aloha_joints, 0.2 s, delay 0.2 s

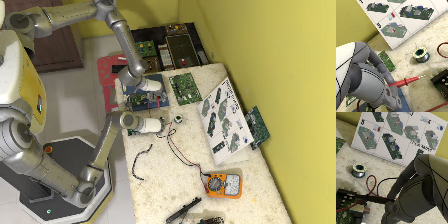R joints 16 16 -47 110 -17 -80 72, 573 -64 78, 20 17 -96, 96 -25 16, 0, tips 17 36 122, 20 55 124, 7 48 68, -11 47 60. L joints 69 46 -89 105 -154 61 -86, 607 103 76, 11 -5 -99, -99 7 -12, 0, tips 18 -43 122, 19 -63 123, 7 -48 68, -11 -46 60. Torso joints 663. Base. Camera 437 -728 1279, 14 53 -84, 97 -22 3
[1.200, 0.795, -1.557, 1.826, -2.692, 1.057, -1.503, 0.00, 0.018, -0.043, 0.122, 0.019, -0.063, 0.123, 0.007, -0.048, 0.068, -0.011, -0.046, 0.060, 0.271, 0.274, -0.821, 1.922, -0.294, -1.395, 1.259, 0.00, 0.017, 0.036, 0.122, 0.020, 0.055, 0.124, 0.007, 0.048, 0.068, -0.011, 0.047, 0.060, 0.663, 0.000, 0.000, 0.000]

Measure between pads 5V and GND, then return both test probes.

[1.170, 0.691, -1.491, 1.732, -2.704, 1.153, -1.383, 0.00, 0.022, -0.054, 0.118, 0.021, -0.054, 0.118, 0.007, -0.048, 0.068, -0.011, -0.046, 0.060, 0.195, 0.250, -0.713, 1.892, -0.398, -1.391, 1.442, 0.00, 0.018, 0.047, 0.118, 0.022, 0.044, 0.117, 0.007, 0.048, 0.068, -0.011, 0.046, 0.060, 0.662, 0.000, 0.000, 0.000]
